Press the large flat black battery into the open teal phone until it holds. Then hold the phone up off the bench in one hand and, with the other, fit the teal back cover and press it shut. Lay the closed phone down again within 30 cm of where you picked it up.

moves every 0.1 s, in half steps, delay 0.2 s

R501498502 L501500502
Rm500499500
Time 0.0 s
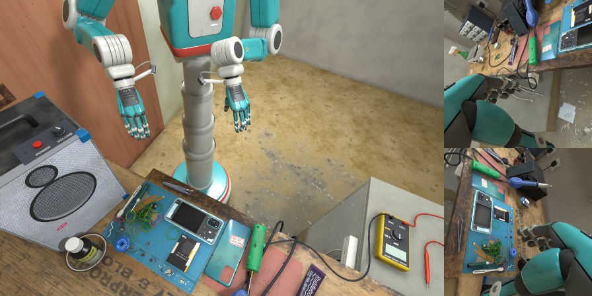C554 R459602339500600500541500409063t510492581i514569582m503570583r492570580l481569568e419571397 L514608351500600500459500591063t510508581i514431582m503430583r492430580l481431568e538584409

Ri499500500m500487499r500493501l500499501
R501500504i497500500m500471490r500472496l501484505 L501498504
Ri496500500m501463475r501460481l504464497
Rm501472471r502465465l505459479
Rr502482467l504473470
Rr501496480l501492475
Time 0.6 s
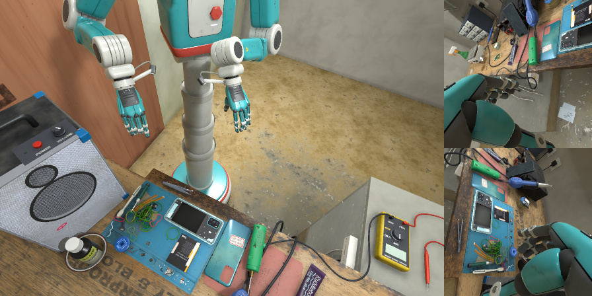C554 R459603339500600500541500409050t510492581i511569582m503536567r492536571l484543571e419571398 L514608351500600500459500591063t510508581i514431582m503430583r492430580l481431568e538585410

Rm501499495l500500487
Rm501500496
Lm500501500
Li499500500m500513499r500507501l500501501
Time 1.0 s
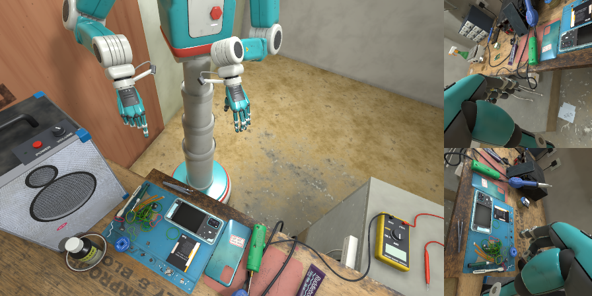C554 R459603339500600500541500409047t510492581i510569582m504529551r494527544l486526541e419571398 L514608351500600500459500591063t510508581i514431582m503430583r492430580l481431568e538585410

Lt500500499i497500499m500529490r500528496l501516505
Li496500498m501537475r501542478l504536497
Lt500500498i497500498m501528471r502535465l505541479
Lm501513478r501517470l504527470
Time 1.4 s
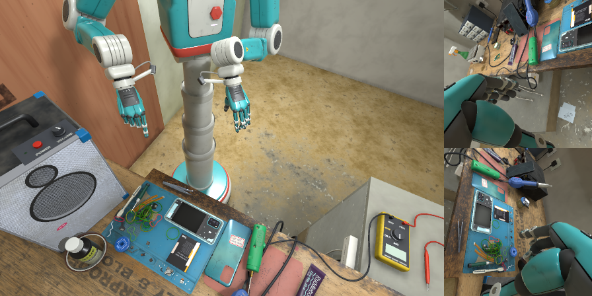C554 R459603339500600500541500409047t510492581i510569582m504529549r494527544l486526540e419571398 L514608351500600500459500591056t510507581i512431582m503451578r492447580l482440571e538585410

Ll501508475
Lm500501495l500500488
Li501500500m500502498r500501498l501501498
Li505495499m500503503r500502505l501501505
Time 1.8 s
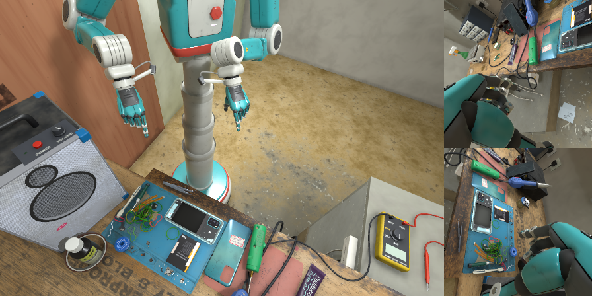C554 R459603339500600500541500409047t510492581i510569582m504529549r494527544l486526540e419571398 L514608351500600500459500591046t510507579i510431580m504471552r493473547l486474543e538585410

Li505493498m500503504l499497508
Li504493498m500502505r500501506l499497509
Li502494498m500502505r500501505l499495509
Lm500501505r500501505l499494508
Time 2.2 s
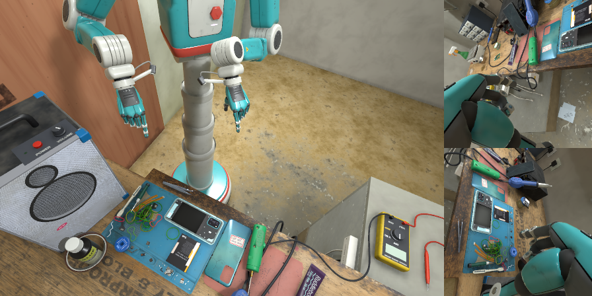C554 R459603339500600500541500409047t510492581i510569582m504529549r494527544l486526540e419571398 L514608351500600500459500591048t510507579i514426579m504474554r493475551l486474547e538585410

Li500496498m500501505r500501505l499494507
Lm500501505r500500505l499496506
Lm500500505r500500505l501497504
Lm500500505r500500505l501498504
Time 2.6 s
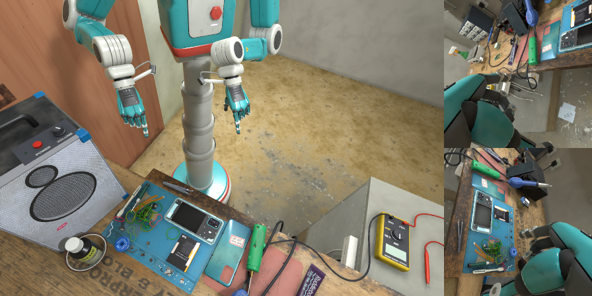C554 R459603339500600500541500409047t510492581i510569582m504529549r494527544l486526540e419571398 L514608351500600500459500591049t510507579i515420577m504476560r493477557l484467557e538585410

Lm500499505r500500505l501497504
Lm500499505r500499505
Lr500499505l501497504
Lm500500502r500499505l501497503
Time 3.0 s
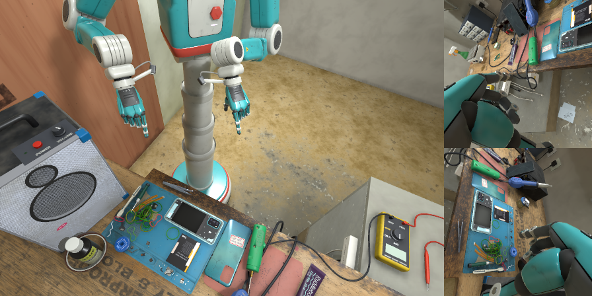C554 R459603339500600500541500409047t510492581i510569582m504529549r494527544l486526540e419571398 L514608351500600500459500591050t510507579i515419576m504475567r493476565l485464563e538585410

Lr500499504l501497503
Ll500496503
Ll500496503
L501498504l500496503
Ll500496502
Ll500496502
Ll500496502
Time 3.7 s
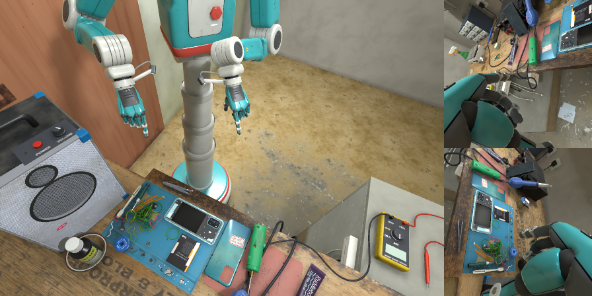C554 R459603339500600500541500409047t510492581i510569582m504529549r494527544l486526540e419571398 L514608351500600500459500591050t510507579i515419576m504475569r493474570l484456570e538585410

Ll500496502
R504498499 L501498504499502496500i500501501l500498501
R510494491500496500500 L501490502498506484500l500498500
R518492483500492500500 L498482501497512466500i500500501l500497500
R530488471500488500500 L498476499496518447500l500498500
R535486462500484500500 L496472499495522435500
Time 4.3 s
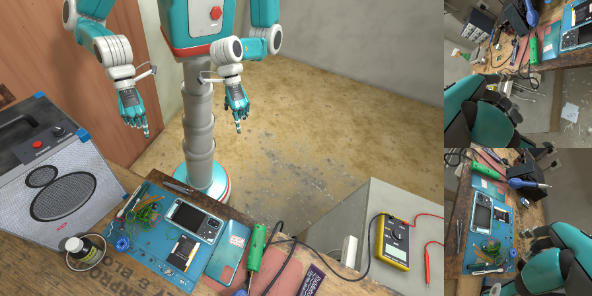C554 R460602338500600500543500410047t510492581i510569582m504529549r494527544l486526540e419572394 L514607351508600499462504592050t510507579i515420577m504475569r493474570l484452572e537584408

R539484459498482501500 L496470499495522429500i500498498l500499500
R539482459498482501500 L496470501495522429500
R537482461500484500500 L498470501497520428500e476500488
R537482459500484500500 L498472501497518426500e469506506
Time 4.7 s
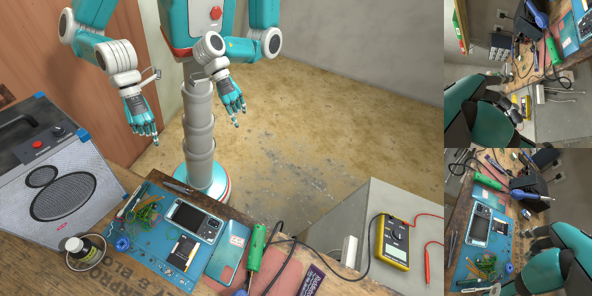C554 R467599329500600500553500415047t510492581i510569582m504529549r494527544l486526540e422574380 L514601350552585492483520596050t510508579i515421578m504475569r493474570l484450572e535583401

R534482458500484500500 L499474502497516426500e469508515
R532482456500482500500 L499474502497514426500e477508514
R531482454500482500500 L500474500497512426500e484506510
R529480453499484498500 L502476499496512424500e492502508
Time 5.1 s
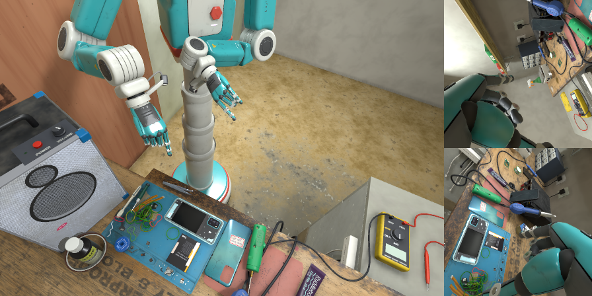C554 R475596320500600501562501422047t510492581i510569582m504529549r494527544l486526540e427574367 L514594349586547481508524597050t510508579i515421577m504475569r493474570l484449572e529585403

R524480452499484498500 L502476499494510425500e504498499
R520480451498484501500 L502476499494508425500
R518478450498484501500 L504474499492506425500
R516476450500482500500 L506474498491504426500
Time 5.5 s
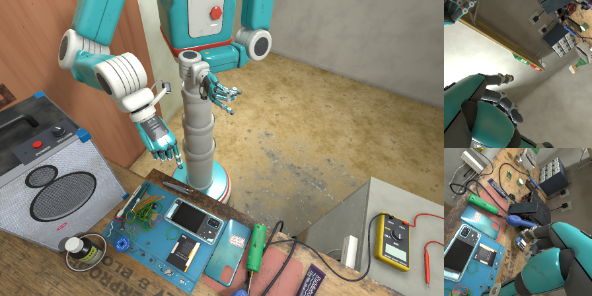C554 R480592309500600500571500430047t510492581i510569582m504529549r494527544l486526540e433572357 L514588348596495473527518595050t510508579i515420577m504475569r493474570l484449572e529585403

R513478449500482500500 L506474498489502426500
R511478449500484500500 L508476498487500427500
R509476448498484501500 L508474500485500427500
R507476448498484501500 L508472500480498427500
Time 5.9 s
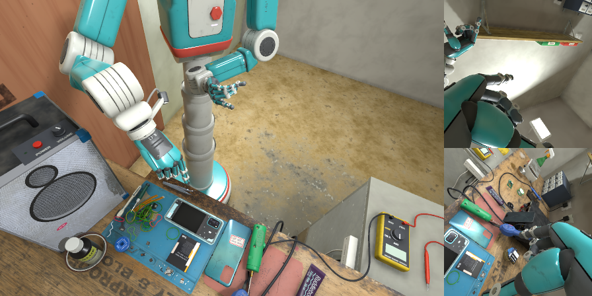C554 R483588298500600501580500440047t510492581i510569582m504529549r494527544l486526540e440567348 L515581347579445473536506593050t510508579i515420577m504475569r493474570l484449572e535583401

R507476448500484500500 L510472497478498427500
R508478452500484500500 L509472495477498431500
R506480459500486500500 L508476498481498443500
R504484470498490501500 L506480500482498455500
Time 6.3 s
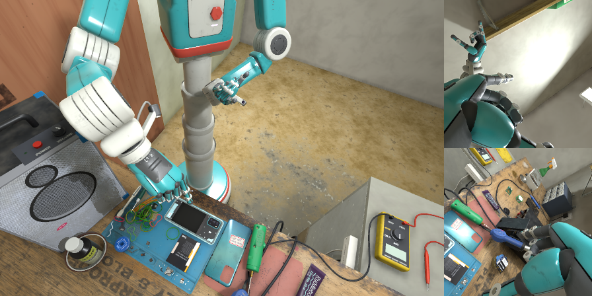C554 R484583286500600501586500449047t510492581i510569582m504529549r494527544l486526540e448558339 L515575346539409484537500593050t510508579i515419577m504475569r493474570l484449572e543579397

R503488481498492501500 L504486501485498469500
R502492491 L502490501490500480500
R500496500500498500500 L502494501495500491500
R499498504
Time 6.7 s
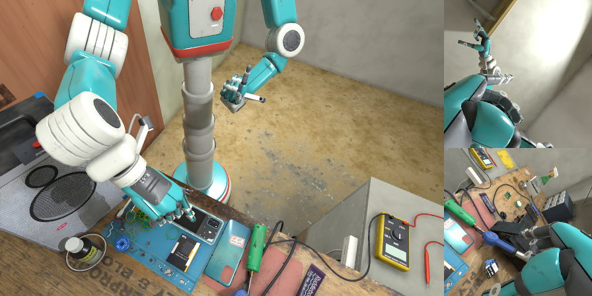C554 R485581279500600500590500456047t510492581i510569582m504529549r494527544l486526540e453551335 L516571346511401496535500594050t510508579i515419577m504475569r493474570l484449572e547576395

L501498504500500500500
hold
hold
hold
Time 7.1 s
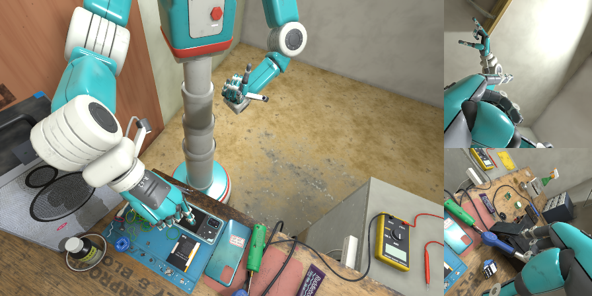C554 R485581278500600500590500456047t510492581i510569582m504529549r494527544l486526540e454550335 L516571346508400497536500593050t510508579i515419577m504475569r493474570l484449572e548576395

hold
hold
Re515500500
hold
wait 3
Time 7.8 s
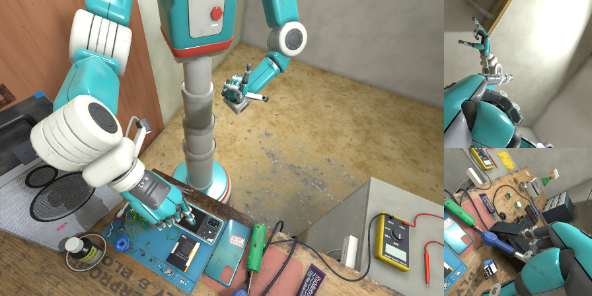C554 R485581279500600500590500456047t510492581i510569582m504529549r494527544l486526540e455551335 L516571346508400497536500593050t510508579i515419577m504475569r493474570l484449572e548576395

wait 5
R501498504
R501498502498500499500e518498499
R499500502e525502500
R500504506500500500500e525502502
R500506508502500501500e521496501
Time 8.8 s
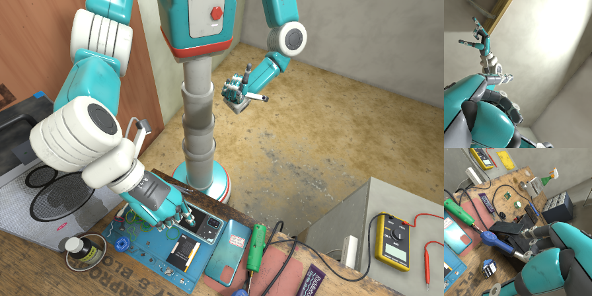C554 R485581278500600499590499456047t510492581i510569582m504529549r494527544l486526540e457551335 L516571346508400497536500593050t510508579i515419577m504475569r493474570l484449572e548576395

R500506508
hold
hold
hold
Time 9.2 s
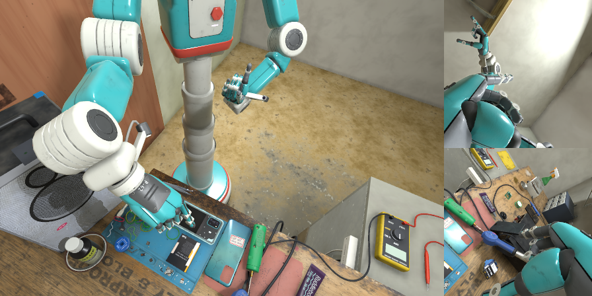C554 R485582278500600500590500456047t510492581i510569582m504529549r494527544l486526540e460552336 L516571346508400497536500593050t510508579i515419577m504475569r493474570l484449572e548576395

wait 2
R500500506 L501502502
R500508506e503508497 L501510502e499512498
R500520508e501520498 L501520504e501526502
R502530508e501532498 L501530504e501536504
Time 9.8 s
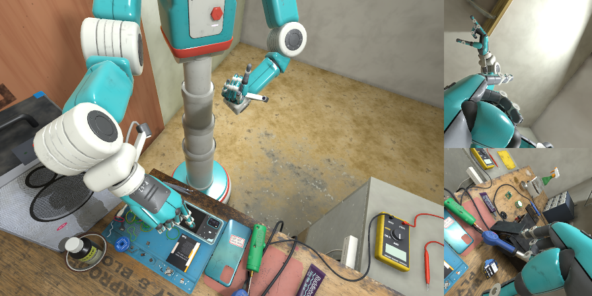C554 R485583278500600500590500456047t510492581i510569582m504529549r494527544l486526540e460553336 L516572346508400497536500593050t510508579i515419577m504475569r493474570l484449572e548577395

R502536506e501536498 L501538504e499544504
R500544506e501542498 L501544502e497550503
R500550506e501544498 L501552502e493550504
R500550506e501544498 L501550504e492548502
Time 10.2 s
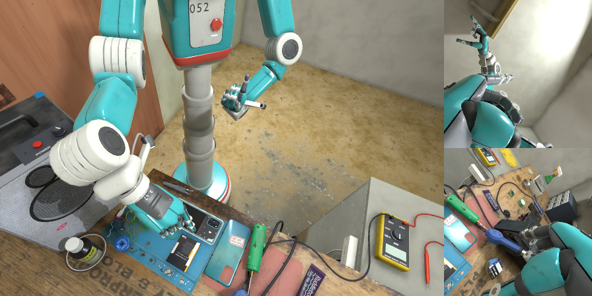C554 R485591278500600500590500456047t510492581i510569582m504529549r494527544l486526540e460561336 L516580346508400497536500593050t510508579i515419577m504475569r493474570l484449572e547586396

R500544506e501542498 L501544504e498546501
R500542506e501542498 L501544502e498546501
R502540506e501542496 L501540502e500546500
R502540506e501542496 L501540504e502546499
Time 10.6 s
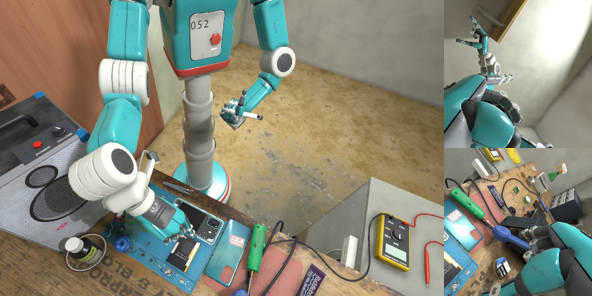C554 R485602278500600500590500456047t510492581i510569582m504529549r494527544l486526540e459572336 L516590346508400497536500593050t510508579i515419577m504475569r493474570l484449572e546596397

R500542506e501542498 L501542504e500546500
R500540506e501542498 L501542504e500544500
R500540506e501542496 L501542502e500544500
R499540504e501542496 L501540502e500544500
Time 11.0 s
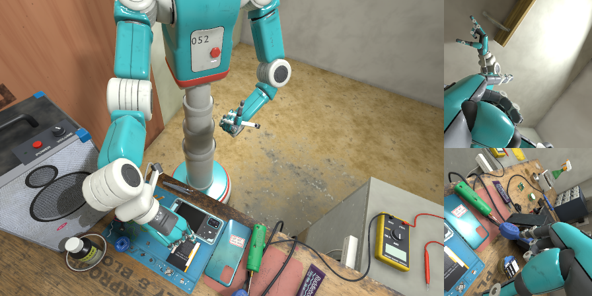C554 R485611278500600500590500456047t510492581i510569582m504529549r494527544l486526540e459582336 L516599346508400497536500593050t510508579i515419577m504475569r493474570l484449572e546606398

R501540504e503542495 L501538502e502544499
R502540506e501542496 L501540504e502544499
R502540506e501542496 L501542504e500544500
R500540506e501542496 L501542502e500544500
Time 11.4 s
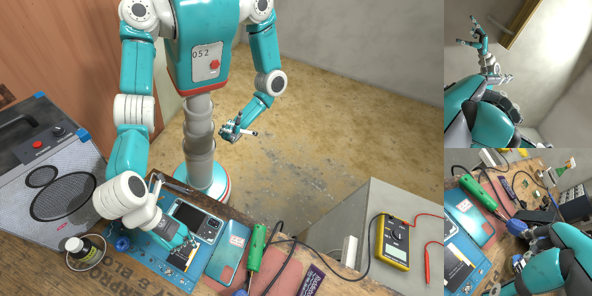C554 R485620278500600500590500456047t510492581i510569582m504529549r494527544l486526540e459592335 L516608346508400497536500593050t510508579i515419577m504475569r493474570l484449572e547615398

R499538504e503542495 L501540502e502544499
R499540504e501544496 L501540502e502544499
R501540504e501544496 L499540504e502546499
R502542506e501546496 L499544504e500546500
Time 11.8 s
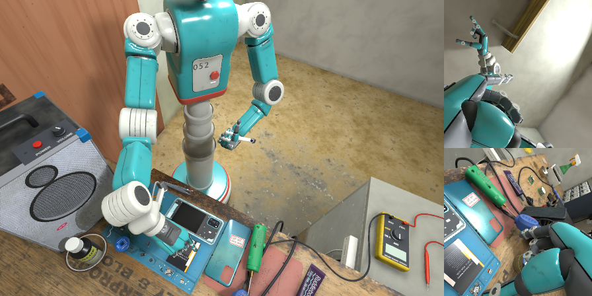C554 R485628278500600500590500456047t510492581i510569582m504529549r494527544l486526540e459602335 L516617346508400497536500593050t510508579i515419577m504475569r493474570l484449572e547625398

R502540506e501544496 L501542502e500546500
R501540504e501544496 L501540502e502544499
R499542504e501544496 L501540502500500500500e502546499
R499540504e499544496 L501540502e502546499
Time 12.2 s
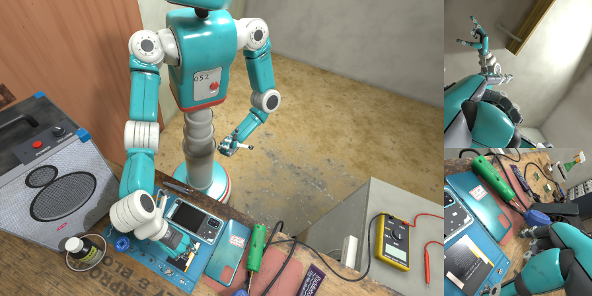C554 R485638278500600500590500456047t510492581i510569582m504529549r494527544l486526540e458612335 L516626346508400497535500593050t510508579i515419577m504475569r493474570l484449572e547634399

R499538504e499544496 L501540504e502546499
R501536504e498544494 L501538504e502544501
R502530506e500542494 L501532502e504544501
R501520504e500530494 L501522502e504534501
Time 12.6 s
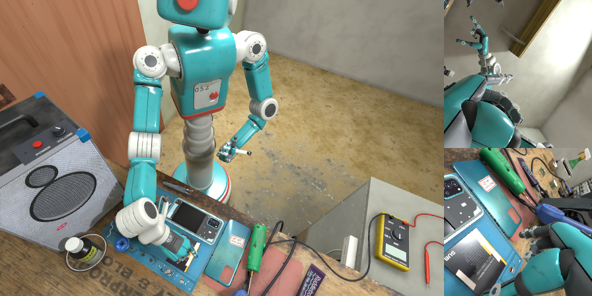C554 R485646278500600500590500456047t510492581i510569582m504529549r494527544l486526540e457623334 L516635346508400497535500593050t510508579i515419577m504475569r493474570l484449572e548644399

R499510504e499514496 L501512504e502518501
L501502504e498506501
hold
R501500504
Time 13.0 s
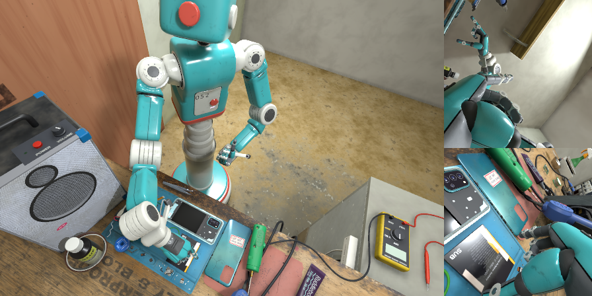C554 R485649278500600500590500456047t510492581i510569582m504529549r494527544l486526540e457627334 L516638346508400497535500593050t510508579i515419577m504475569r493474570l484449572e548649400

hold
hold
R502512506500502500500
R502526506
R500530508500504500500
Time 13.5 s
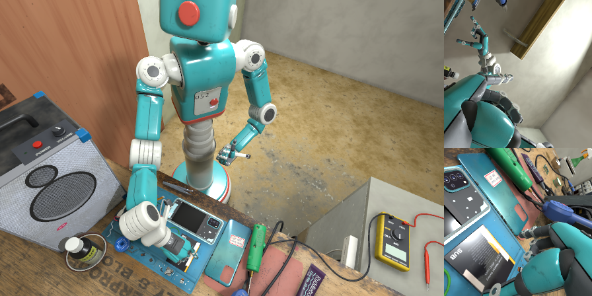C554 R485649278500600500590500456047t510492581i510569582m504529549r494527544l486526540e457628334 L516638346508400497536500593050t510508579i515419577m504475569r493474570l484449572e548649400

R500528508
R502524506
R501518504
R501514504
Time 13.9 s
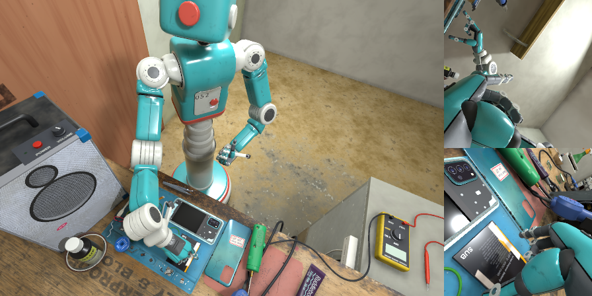C554 R485655279500600500589500454047t510492581i510569582m504529549r494527544l486526540e457630336 L516638346508400497536500593050t510508579i515419577m504475569r493474570l484449572e548649400

R501512504
R501508504
R499506504
hold
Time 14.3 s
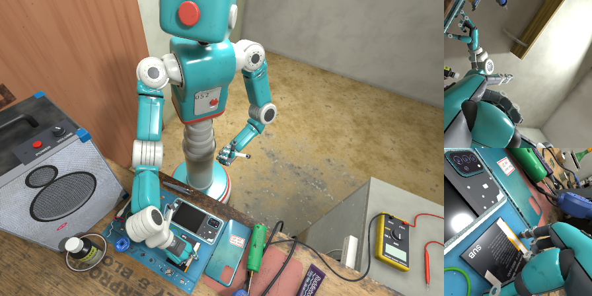C554 R485659279500600500589500454047t510492581i510569582m504529549r494527544l486526540e457631336 L516638346508400497536500593050t510508579i515419577m504475569r493474570l484449572e548649400

hold
hold
R501504502t500508501i500488501
R501506502
Ri500492501
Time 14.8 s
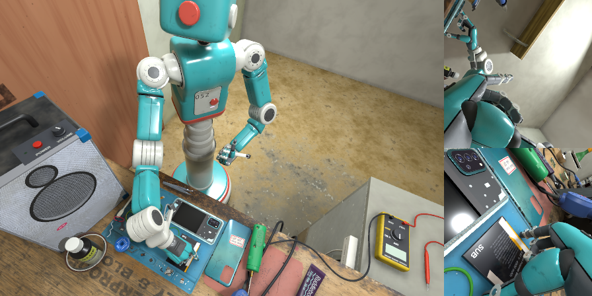C554 R485659279500600500589500454048t510492581i510570582m504529549r494527544l486526540e457631336 L516638346508400497536500593050t510508579i515419577m504475569r493474570l484449572e548649400

Rt500510501i500490501
Rt501511502i501490502
hold
hold
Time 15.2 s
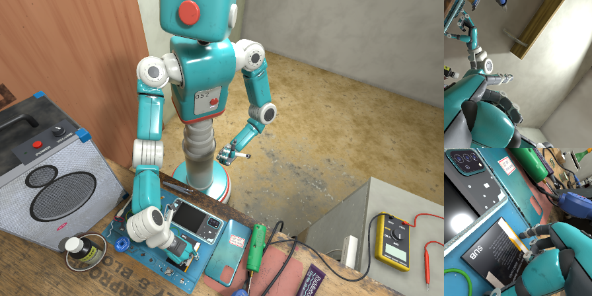C554 R485659279500600500589500454047t510492580i509568581m504529549r494527544l486526540e457631336 L516638346508400497536500593050t510508579i515419577m504475569r493474570l484449572e548649400

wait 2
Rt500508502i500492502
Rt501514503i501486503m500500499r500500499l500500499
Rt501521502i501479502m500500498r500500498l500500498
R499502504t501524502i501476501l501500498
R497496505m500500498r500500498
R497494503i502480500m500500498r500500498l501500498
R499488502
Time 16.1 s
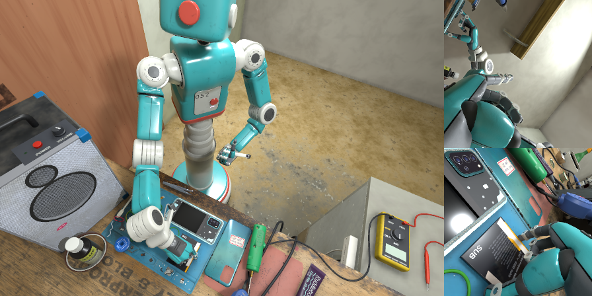C554 R485658279500600500589500454038t510498582i509563582m504529547r494526542l486526538e457631336 L516638346508400497536500593050t510508579i515419577m504475569r493474570l484449572e548649400

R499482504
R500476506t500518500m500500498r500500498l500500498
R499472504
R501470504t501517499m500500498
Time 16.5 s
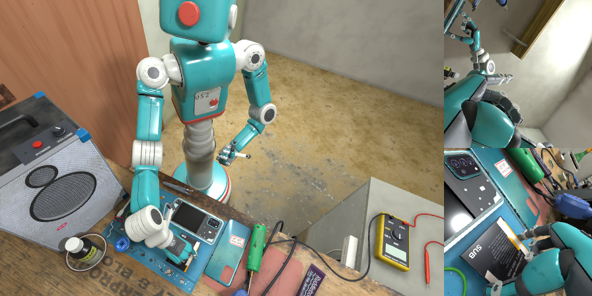C554 R485655279500600500589500454034t510501583i510559583m505529545r494526540l486526536e457630336 L516638346508400497536500593050t510508579i515419577m504475569r493474570l484449572e548649400

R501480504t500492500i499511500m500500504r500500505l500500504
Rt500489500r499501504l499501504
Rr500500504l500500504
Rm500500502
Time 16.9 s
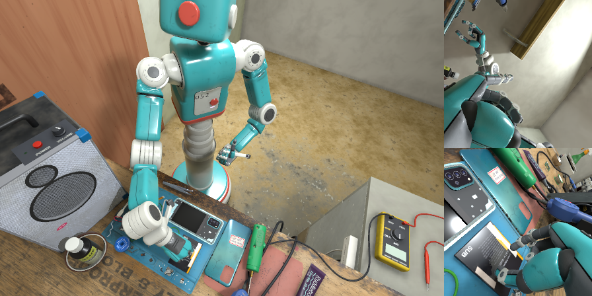C554 R485652279500600500589500454023t510509583i510554583m505529547r494526542l486526538e456629335 L516638346508400497536500593050t510508579i515419577m504475569r493474570l484449572e548649400

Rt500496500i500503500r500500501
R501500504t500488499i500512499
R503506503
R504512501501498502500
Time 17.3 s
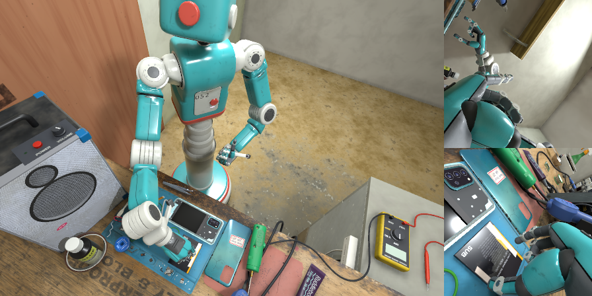C554 R485652279500600500589500454034t510501583i510561583m505529549r494527543l486526539e456629335 L516638346508400497536500593050t510508579i515419577m504475569r493474570l484449572e548649400

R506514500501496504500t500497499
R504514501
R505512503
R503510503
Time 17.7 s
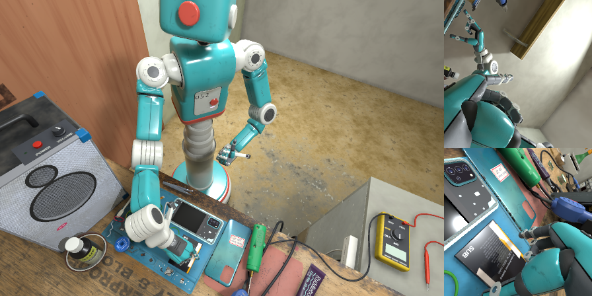C554 R486655279498600501590502456046t510493581i510569582m505529549r493527544l486526539e458629335 L516638346508400497536500593050t510508579i515419577m504475569r493474570l484449572e548649400

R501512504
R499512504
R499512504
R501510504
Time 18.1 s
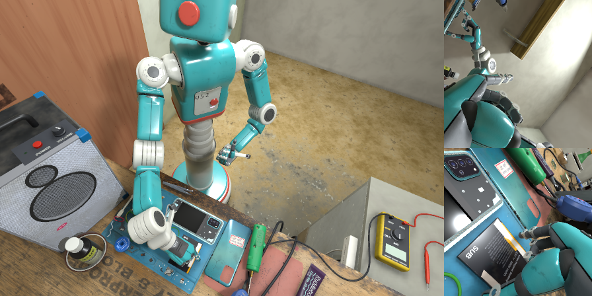C554 R486658278498600501590502456046t510492581i510569582m505529549r493527544l486526539e458629335 L516638346508400497536500593050t510508579i515419577m504475569r493474570l484449572e548649400

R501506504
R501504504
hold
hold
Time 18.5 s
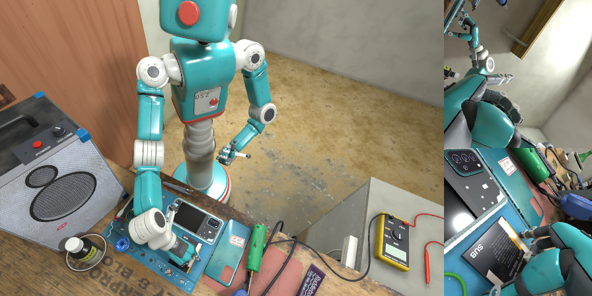C554 R486659279499600500590501456047t510492581i510569582m505529549r493527544l486526539e458629335 L516638346508400497536500593050t510508579i515419577m504475569r493474570l484449572e548649400

hold
R499506502t500508501i500491501
R499508502i500489501
Rt500509501
Rt500510501i500493501
